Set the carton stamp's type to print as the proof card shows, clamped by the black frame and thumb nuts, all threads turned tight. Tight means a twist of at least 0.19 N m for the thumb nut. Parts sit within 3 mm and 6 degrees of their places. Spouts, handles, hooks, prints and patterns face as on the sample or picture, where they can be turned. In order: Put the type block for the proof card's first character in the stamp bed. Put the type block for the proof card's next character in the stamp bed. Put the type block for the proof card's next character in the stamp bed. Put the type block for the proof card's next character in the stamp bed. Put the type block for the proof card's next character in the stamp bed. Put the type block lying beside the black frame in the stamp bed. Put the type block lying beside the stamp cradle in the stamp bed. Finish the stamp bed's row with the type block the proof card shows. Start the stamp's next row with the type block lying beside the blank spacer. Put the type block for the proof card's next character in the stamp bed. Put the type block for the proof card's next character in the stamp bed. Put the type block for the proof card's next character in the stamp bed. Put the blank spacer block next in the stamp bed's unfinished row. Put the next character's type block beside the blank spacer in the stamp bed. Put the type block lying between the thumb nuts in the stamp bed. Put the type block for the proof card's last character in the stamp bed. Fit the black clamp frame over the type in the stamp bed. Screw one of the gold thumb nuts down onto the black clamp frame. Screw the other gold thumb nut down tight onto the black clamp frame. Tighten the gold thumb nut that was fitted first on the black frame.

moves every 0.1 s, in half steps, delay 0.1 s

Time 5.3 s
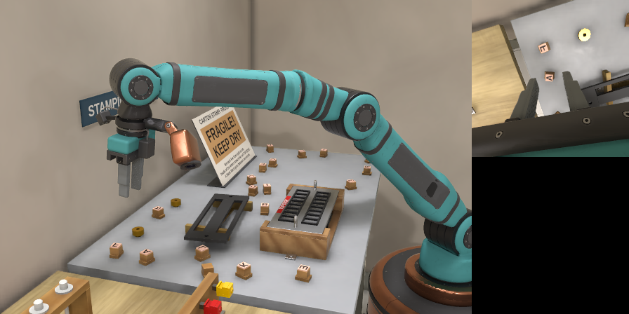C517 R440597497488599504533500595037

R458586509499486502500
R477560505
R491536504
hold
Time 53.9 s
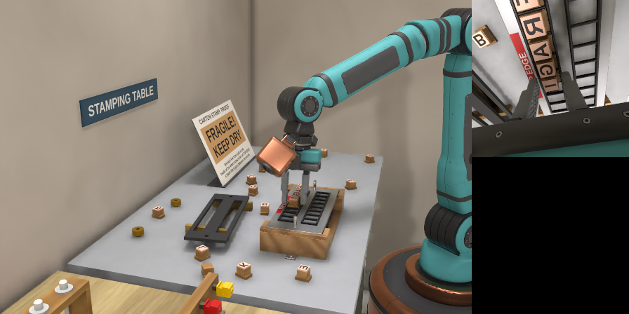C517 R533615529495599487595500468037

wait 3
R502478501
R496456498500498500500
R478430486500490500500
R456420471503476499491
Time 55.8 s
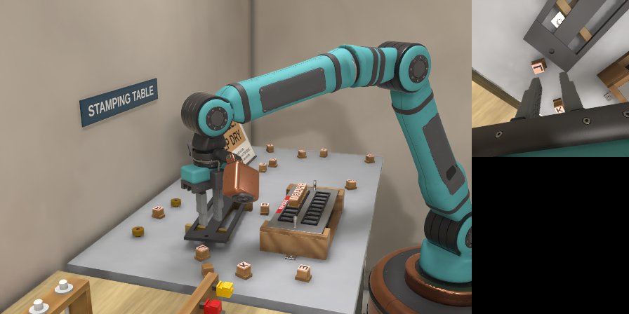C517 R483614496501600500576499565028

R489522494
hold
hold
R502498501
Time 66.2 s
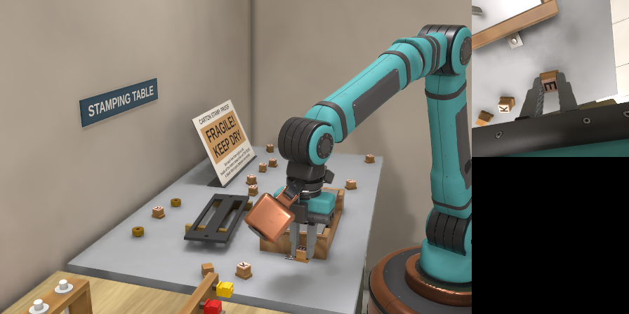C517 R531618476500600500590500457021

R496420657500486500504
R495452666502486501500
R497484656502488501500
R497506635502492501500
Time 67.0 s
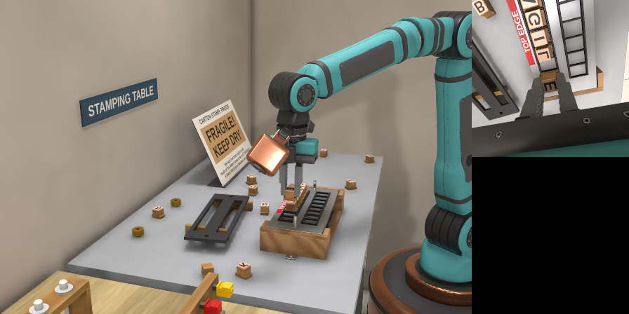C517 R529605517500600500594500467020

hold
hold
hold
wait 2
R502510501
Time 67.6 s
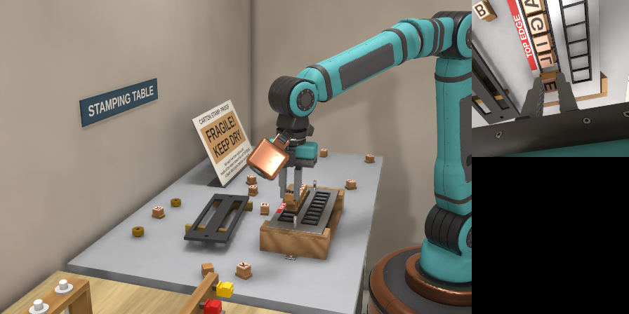C517 R529607518499600500594501467020

R502524501
R502534501
R501536503
R501530503
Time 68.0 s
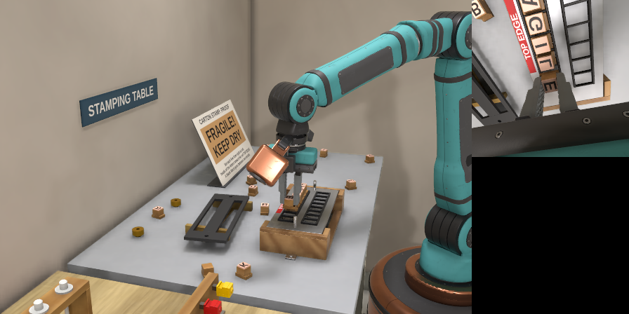C517 R529611518500600500594501467020

R501522503
R502512501
R502506501500500500517
hold
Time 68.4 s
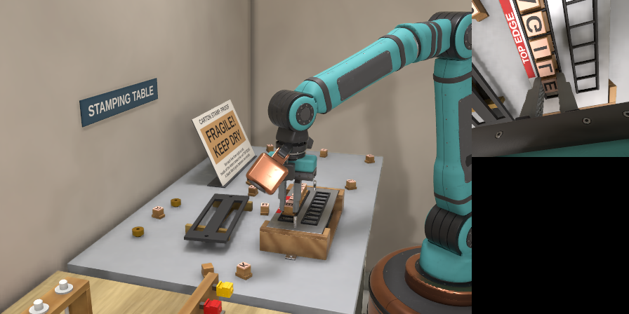C517 R529615518499600500594501467020

hold
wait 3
R503476506
R506456517
R517442553498504499500
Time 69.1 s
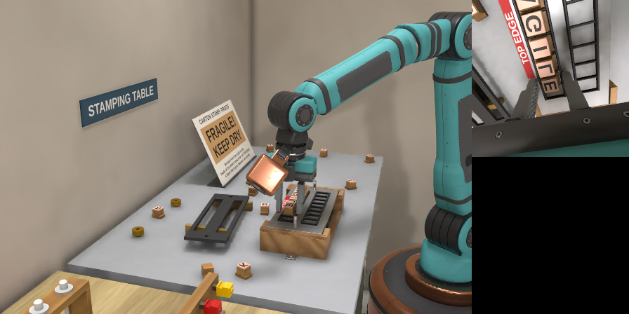C517 R529615518500600500594500467037

R530442592498510499500
R542458631500524500500
R549474655500536500500
R553488666500548500500
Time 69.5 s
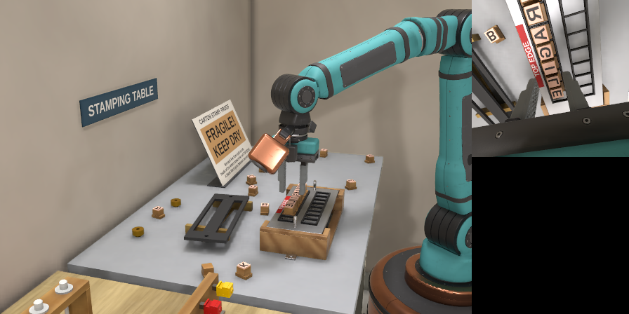C517 R532607530500600500593500462037

R554496671500556500500
R555498674502560501500
R557500675502562501500
R555500674503562499500
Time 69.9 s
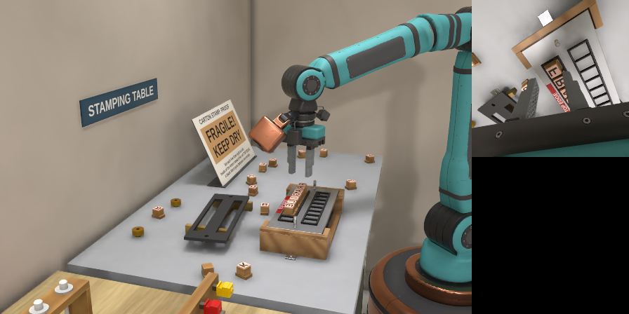C517 R541606557500600499578499437037

R555500674503562499500
R555502674503562499500
R557502675503562499500
R557502675503562499500
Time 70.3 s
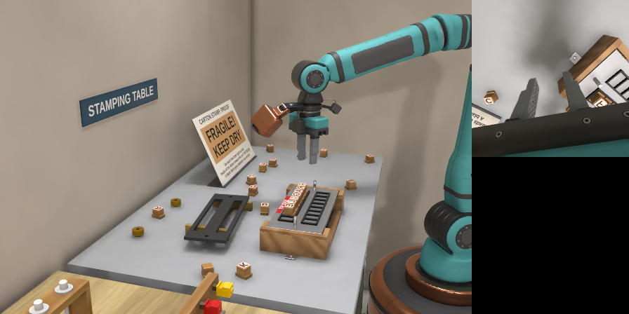C517 R549606585500600499551499414037

R554504676503562499500
R554504676503562499500
R555506674503562499500
R555506674503562499500
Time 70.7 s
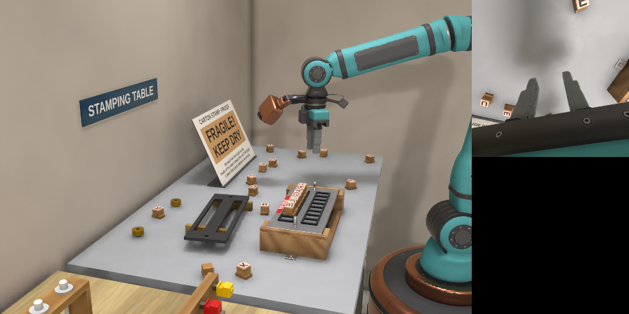C517 R558607614500600499519499402037

R555510674503562499500
R555512674503562499500
R555516674503560499500
R556520672503556499500
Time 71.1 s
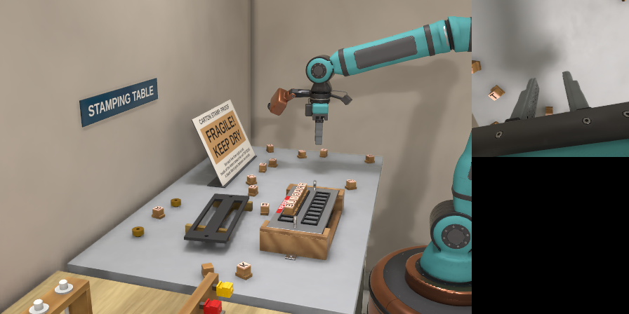C517 R566608642500600498483498401037

R553526666503548499500
R547534647503534499500
R538542621503522499500
R526542581
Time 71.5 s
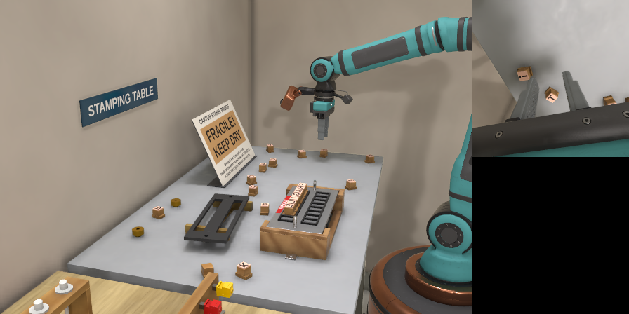C517 R574612669499600498456498410037

R515538547
R507524520
R504512509503500499500
hold
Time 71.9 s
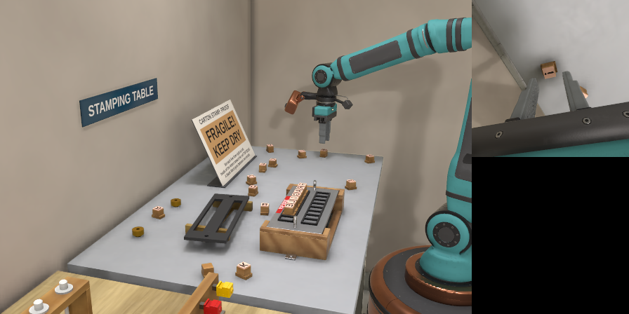C517 R578619679500600499452499412037

hold
hold
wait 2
R500498496
hold
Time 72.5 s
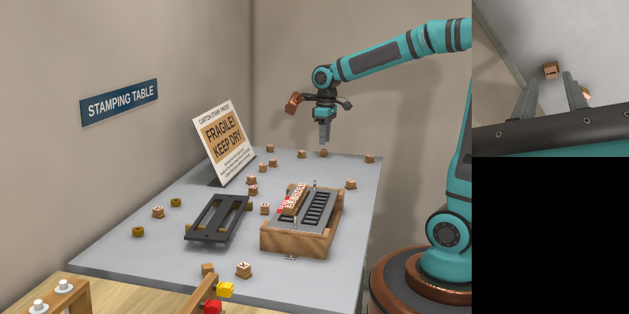C517 R578619680500600500452500412037

hold
hold
hold
R501516498
R503534499
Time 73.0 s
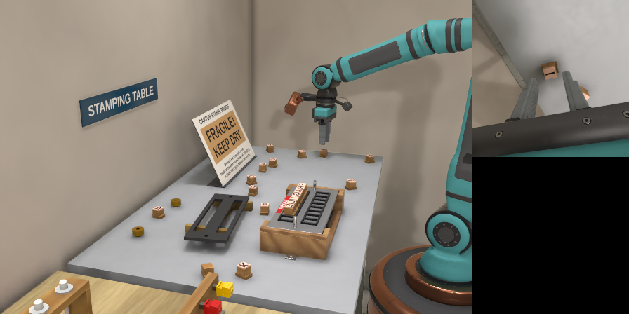C517 R578619679500600500452500412037

R503548499
R503550499
R501538498
R501524498
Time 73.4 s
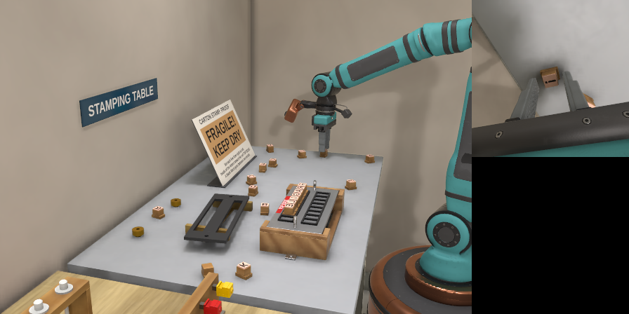C517 R578627679500600499452500412037

hold
hold
hold
R503498499500500500477
hold
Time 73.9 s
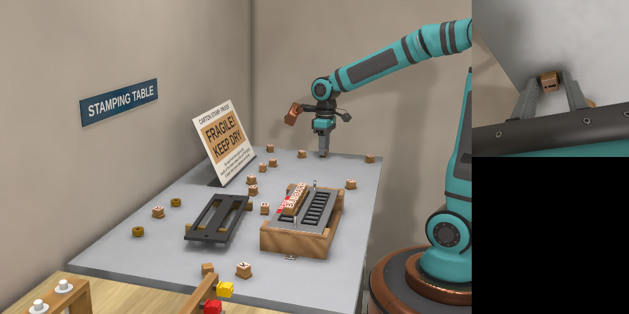C517 R578629679500600499452500412037

hold
R501498498
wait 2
R501478494
R497456485
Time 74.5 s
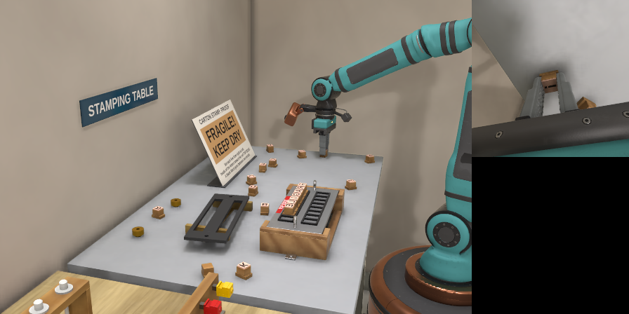C517 R578629679500600499452500412020

R488428455502504501500
R478410419500508500500
R466410383500518500500
R460422361500526500500
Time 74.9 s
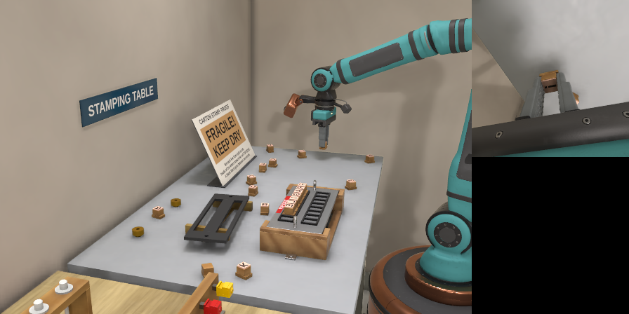C517 R575618671500600500450500414020

R455442345500536500500
R454454338497542501500
R452464334497544501500
R450470333497546501500
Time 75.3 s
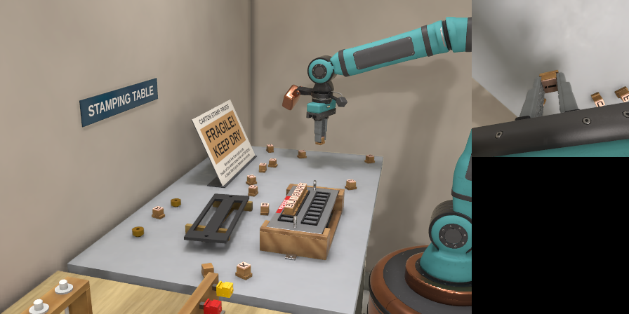C517 R568609647500600501434501425020

R450476333497546501500
R451480332497546501500
R451484332497546501500
R451486332497546501500
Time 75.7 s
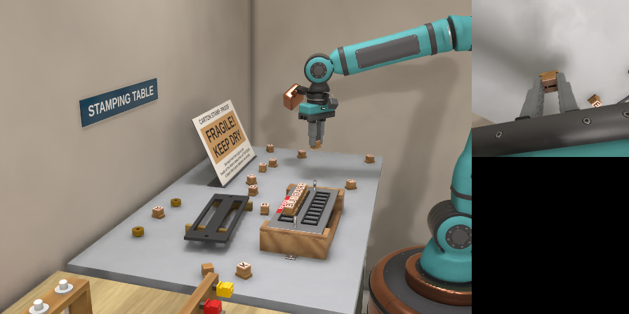C517 R560605620500600501417500445020

R449488331497546501500
R449492331497546501500
R449494331498546499500
R451494332498546499500
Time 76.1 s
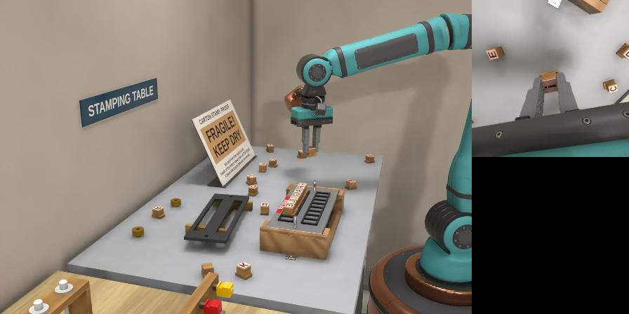C517 R551603593500600501405500468020

R452494330498546499500
R452496330497546501500
R449496331497546501500
R449498331497546501500
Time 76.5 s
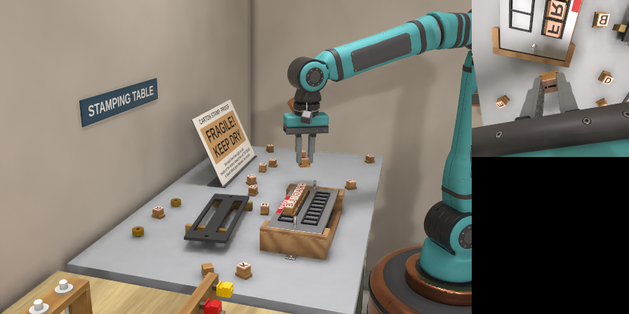C517 R543602566500600501400500494020

R449500331497546501500
R449500331497544501500
R450502333498540499500
R452504342498534499500
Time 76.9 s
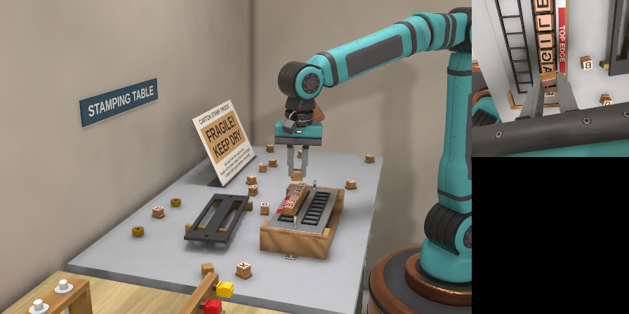C517 R535602538499600501402499519020

R459510359498524499500
R466518383497514501500
R477524421
R487526454
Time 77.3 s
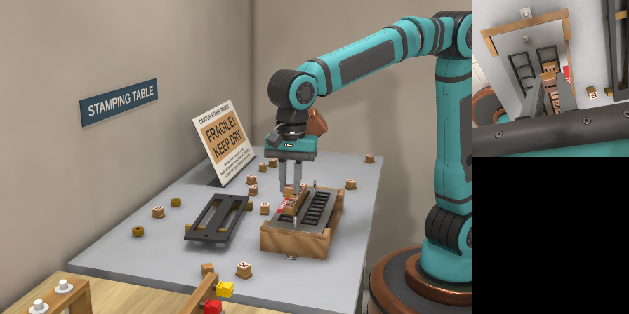C517 R528604516500600501405500532020

R494518481
hold
hold
R500500500
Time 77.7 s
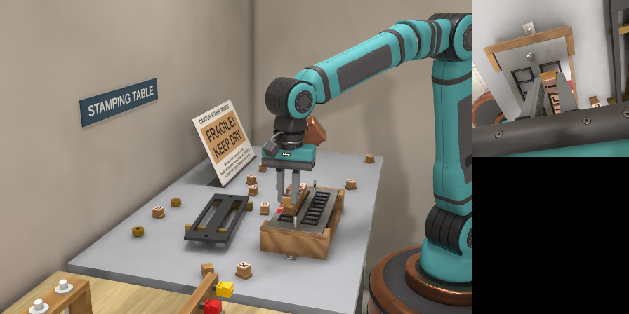C517 R527607512500600500405500532020

hold
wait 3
R503496504
hold
hold
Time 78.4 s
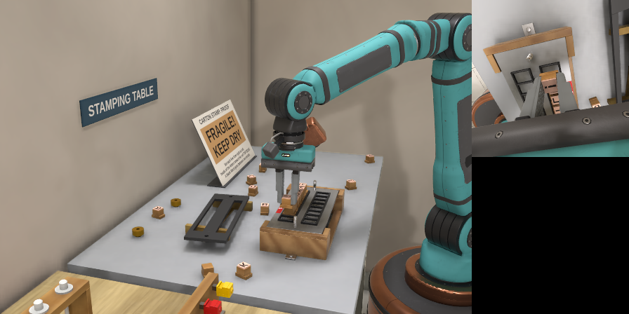C517 R527607512500600500405500532020

R503496504
hold
hold
R503510504
R504524502500502500500
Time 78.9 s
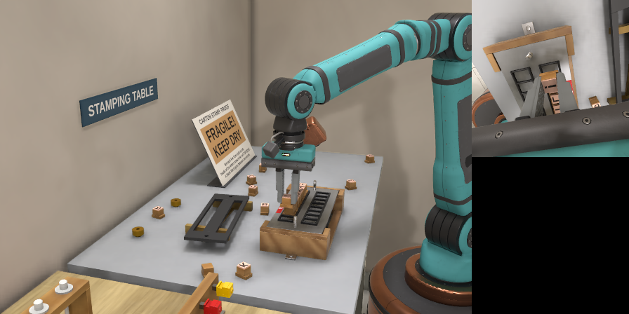C517 R527607512500600500405500532020

R504534502
R502534501
R502530501
R501524503
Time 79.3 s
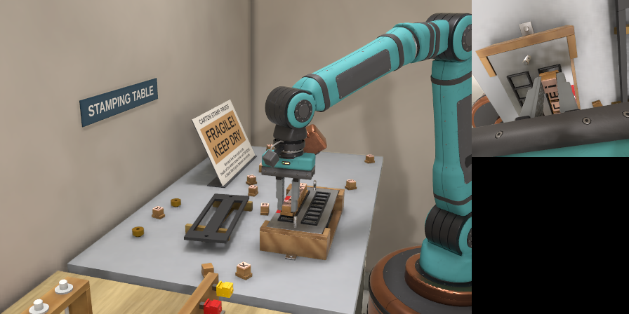C517 R527613512500600500406500533020

hold
R501506503500500500517
hold
hold
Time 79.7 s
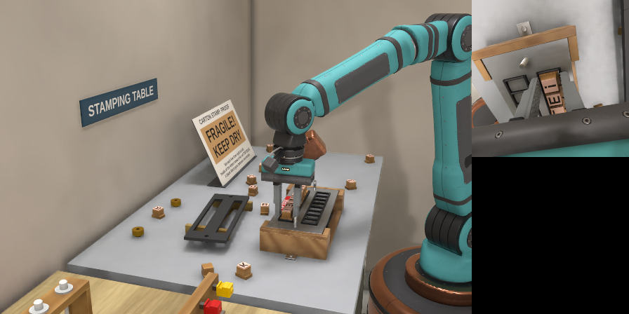C517 R527616512500600500406500533037

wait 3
R502476501
R499454497500494500500
R493430487500466500500
R484422475503432499500
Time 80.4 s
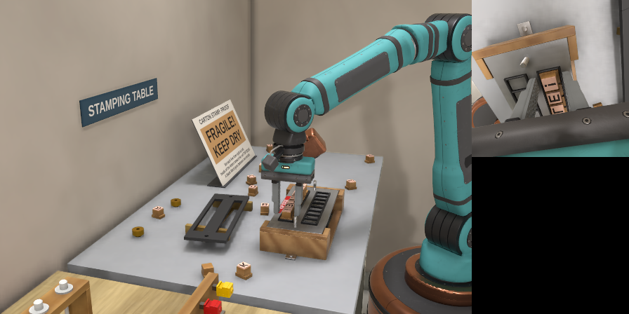C517 R527613512500600500405500533037

R472436460504400500500
R464458448506384501500
R458478443505374503500
R458492440505372503500
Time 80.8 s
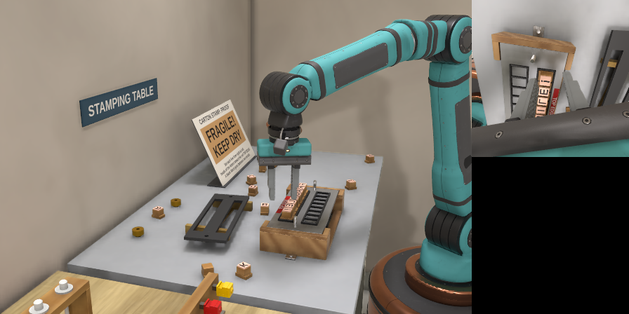C517 R523603506500600502401500486037

R457498437504370505500
R457504437503372506500
R457508437502372508500
R459514438502372508500
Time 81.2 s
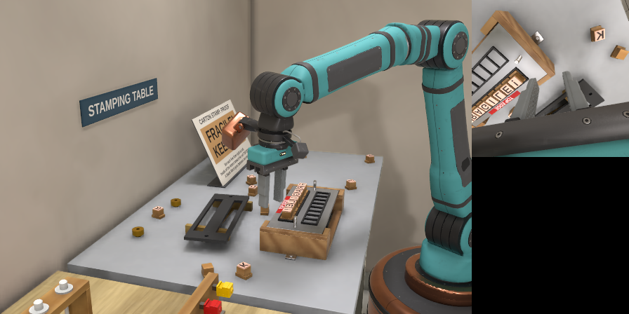C517 R516602496496600504435500424037

R459522438501370507500
R460528439500370509500
R461534442498370508500
R465538444496374507500
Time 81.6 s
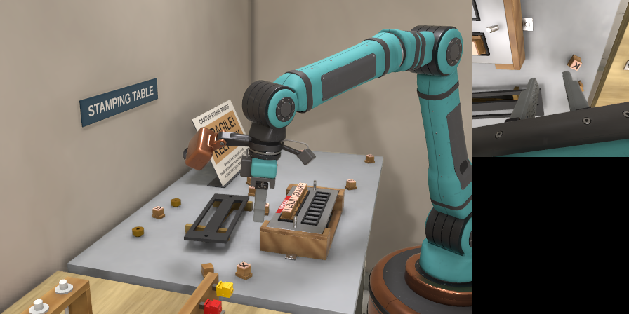C517 R508606486491600500504501400037

R467544448494390506500
R472550455495410504500
R481548469495442504500
R489540483496470503500
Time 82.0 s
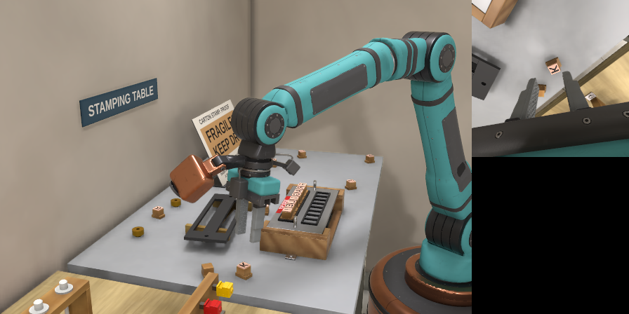C517 R503613476490599492564500423037

R497524494
hold
hold
R502498501500500500500
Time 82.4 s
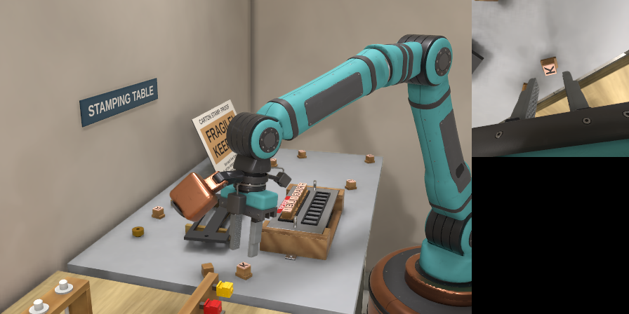C517 R501619474490599490573500432037

hold
hold
R502514501
R502530501500498500500
R502546501
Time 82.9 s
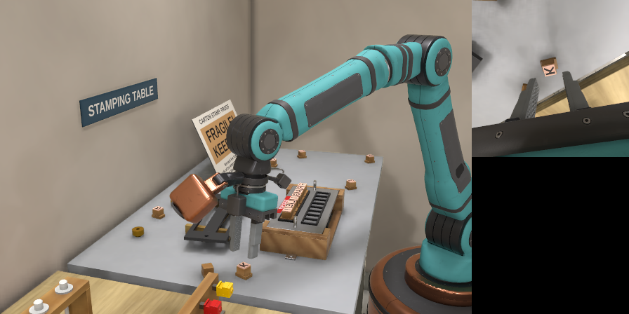C517 R501620474491599490573500432037

R502550501
R503540504
R503524504
R502508501
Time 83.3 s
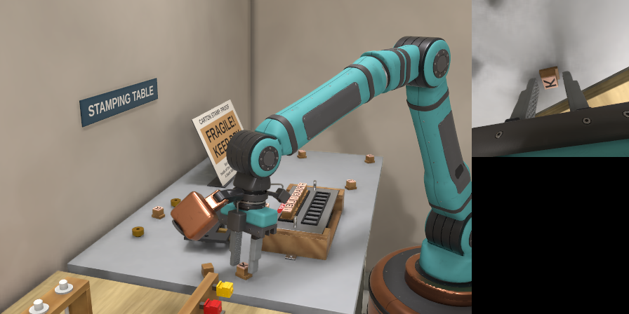C517 R501628474491599490574500433037

R502500501
hold
R502496501500500500477
hold
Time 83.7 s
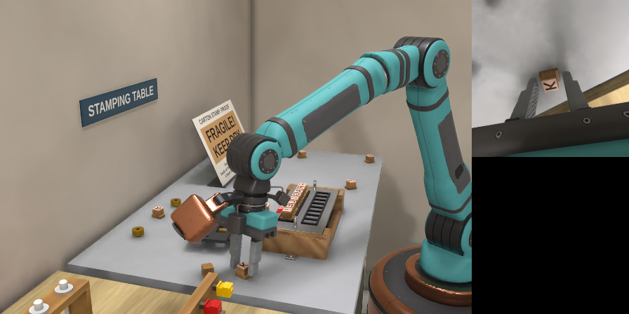C517 R501629474491599490574500433037

hold
hold
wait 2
R504478505
R508456511499504502500
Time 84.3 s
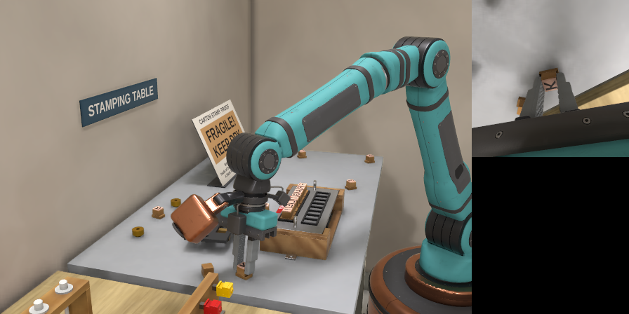C517 R501629474491599490574500433020

R523426533499522502500
R539406558500544500500
R554406580500576500500
R563418594500600500500
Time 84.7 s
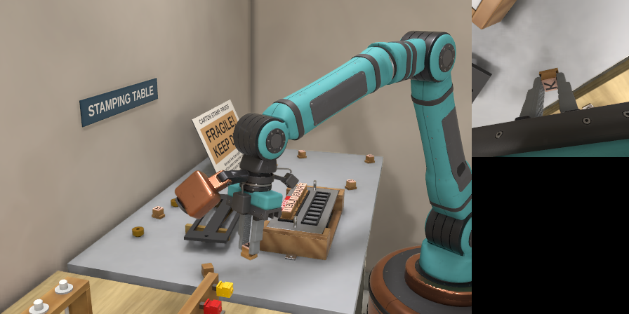C517 R505618479489599491563500423020

R566434600500616500500
R570446605501622498500
R574456607501626498500
R575464608503626499500
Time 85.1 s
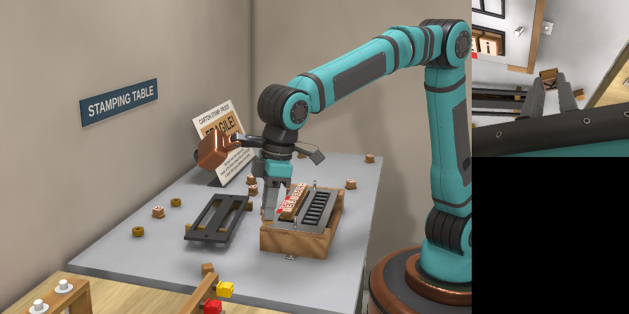C517 R515607495486599498504499400020

R578472611503626499500
R578478611503626499500
R580484612501626498500
R582490613501626498500
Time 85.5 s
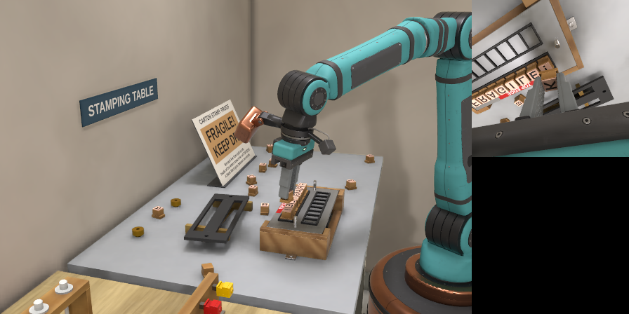C517 R528603513489599508437499422020

R582494612501626498500
R582496612502624496500
R582498609502620496500
R579500605502610496500
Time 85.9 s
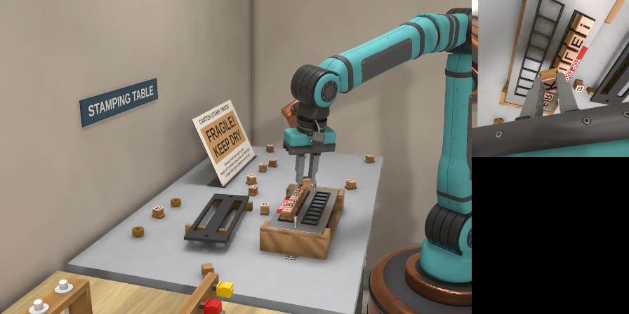C517 R541602531497599513402499482020

R572508594501586498500
R560518581501560498500
R543526558501534498500
R526526535
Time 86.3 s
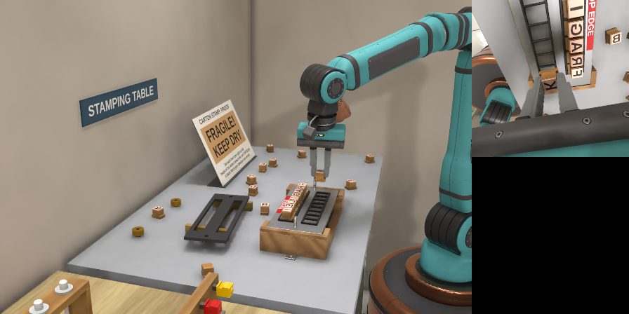C517 R552604546504599513404500529020

R512518516
hold
hold
hold
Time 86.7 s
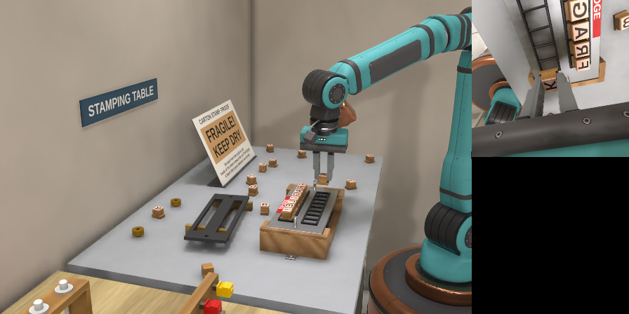C517 R554607549505599513406500533020

R502512501
R502524501
R502534501
R502534501
R504530502
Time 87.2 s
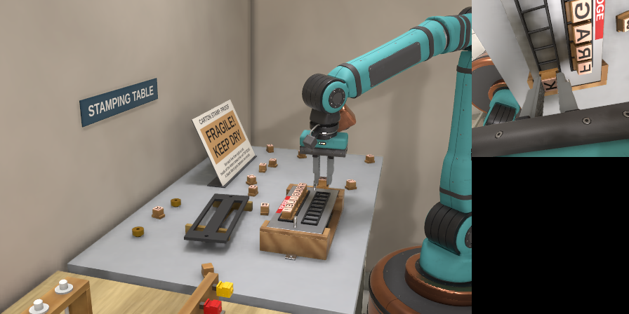C517 R554610549505599513406500533020

R502522501
R502514501
R502508501500500500517
hold
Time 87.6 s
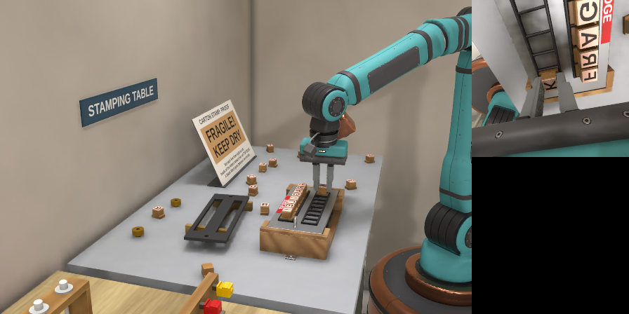C517 R554615549505599513406500533020

hold
hold
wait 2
R503476504
R506452510499498502500
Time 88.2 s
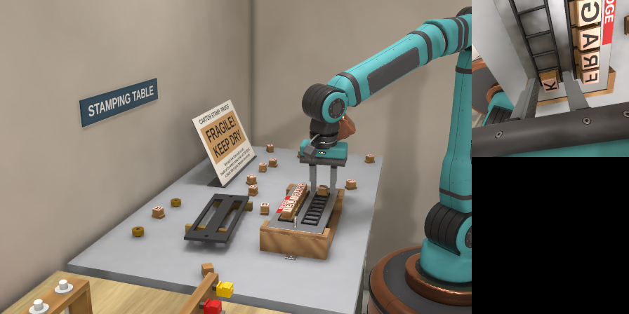C517 R554615549505599513406500533037

R519426528497490501500
R535418553495480502500
R556436590492466502500
R575464621489454503500
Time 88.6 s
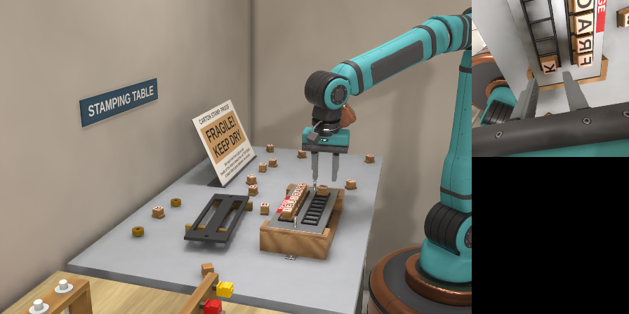C517 R556606553504599512404500529037

R587494641489446503500
R593516647490444501500
R591538641490442501500
R586556634491446500500
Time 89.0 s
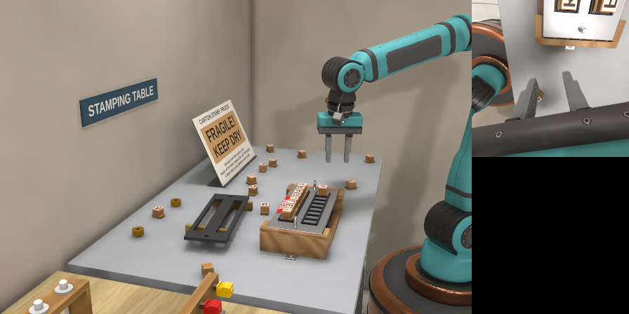C517 R568603573500600506400500501037

R573568613491454500500
R558570589494466499500
R539562558
R523548533
